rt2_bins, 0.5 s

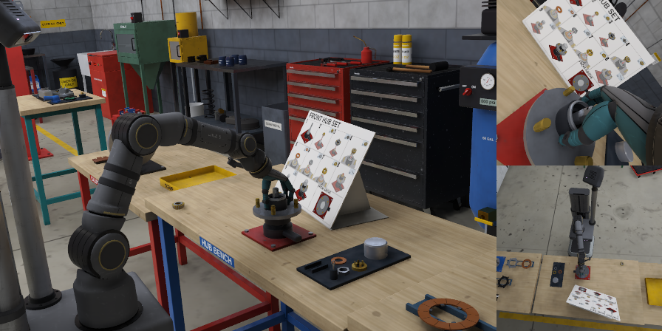R 583 130 99, 1 -1 -100, 100 6 1, 50, tips 13 4 105, 19 67 106, 3 67 106. Base. Camera -144 -1150 639, 43 86 -28, 88 -47 -7

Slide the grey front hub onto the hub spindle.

0 127 128 125 128 128 128 87 127 100 133 130 148 133 128 139 131 128 128 128
